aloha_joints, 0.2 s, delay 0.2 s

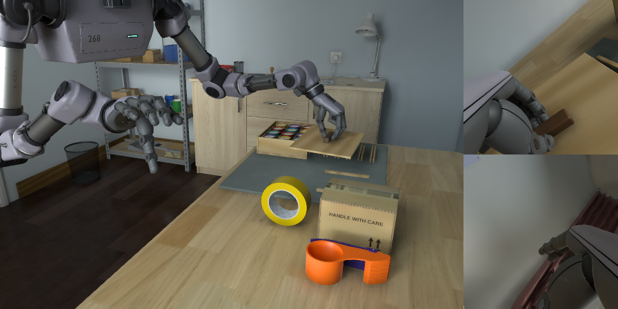R joints -17 9 140 146 36 -149, 475 -245 296, 80 -29 -53, 53 -7 84, 96, tips 15 -12 123, 26 105 124, 5 106 125, -16 106 122, -40 102 103. L joints 5 37 99 30 -66 13, 510 477 126, 0 0 -100, -99 -11 0, 12, tips 15 -33 124, 22 -60 125, 5 -60 125, -12 -42 56, -28 -39 51. Torso joints 459. Base. Camera 914 -670 496, -54 77 -35, 82 57 -2
[0.083, 0.649, 1.732, 0.525, -1.147, 0.229, 0.13, 0.015, -0.033, 0.124, 0.022, -0.060, 0.125, 0.005, -0.060, 0.125, -0.012, -0.042, 0.056, -0.028, -0.039, 0.051, -0.298, 0.159, 2.450, 2.547, 0.627, -2.604, 1.00, 0.015, -0.012, 0.123, 0.026, 0.105, 0.124, 0.005, 0.106, 0.125, -0.016, 0.106, 0.122, -0.040, 0.102, 0.103, 0.459, 0.000, 0.000, 0.000]

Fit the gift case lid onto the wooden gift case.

[0.083, 0.654, 1.733, 0.528, -1.148, 0.231, 0.00, 0.018, -0.059, 0.113, 0.021, -0.046, 0.120, 0.005, -0.047, 0.119, -0.012, -0.042, 0.056, -0.027, -0.039, 0.051, -0.300, 0.152, 2.449, 2.546, 0.623, -2.608, 1.00, 0.015, -0.012, 0.123, 0.026, 0.105, 0.124, 0.005, 0.106, 0.125, -0.016, 0.106, 0.122, -0.040, 0.102, 0.103, 0.459, 0.000, 0.000, 0.017]
